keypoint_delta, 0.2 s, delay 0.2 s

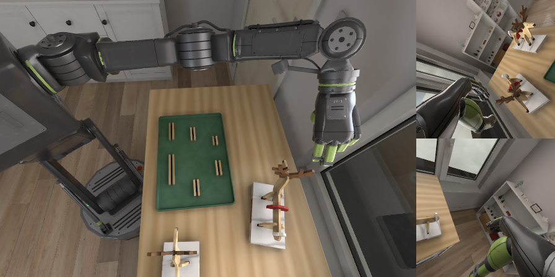R -239 401 -230, 0 100 0, 65 0 -76, 96, tips 15 -12 123, 21 106 124, 4 106 125, -13 107 122, -28 104 102. L 265 394 196, 29 95 -10, 18 4 98, 41, tips 15 -19 125, 23 -74 126, 7 -75 125, -10 -40 65, -22 -39 57. Base. Camera 720, 3 88 48, 100 -3 0

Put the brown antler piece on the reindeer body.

R500499502501501499501501499 L512497556500501506498502497t500500500i500499500r500500501l500500502 B500500500
